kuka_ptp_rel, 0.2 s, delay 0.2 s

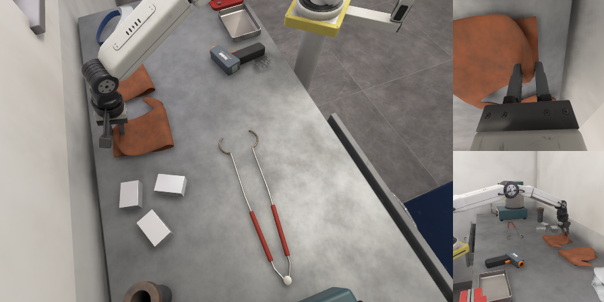R joints 31 71 42 -6 53 -69, 692 -363 204, 18 -21 -96, 63 -72 27, 18. Camera 866 87 753, -38 -25 -89, -43 90 -7

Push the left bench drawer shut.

PTP_REL {A1 0.21, A2 3.85, A3 -7.99, A4 0.17, A5 3.98, A6 -0.69}
GRIP(62.1)
